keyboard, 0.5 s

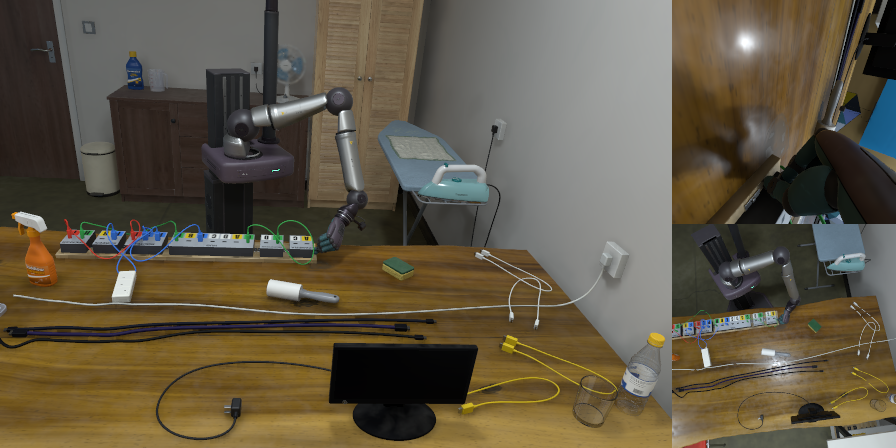R -11 861 1560, -82 57 -2, 21 26 -94, 0, tips 29 43 123, 19 36 119, 6 45 63, -10 43 56, -22 42 51. Base. Camera 1647, 3 43 90, 100 -7 0

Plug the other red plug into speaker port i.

> d7
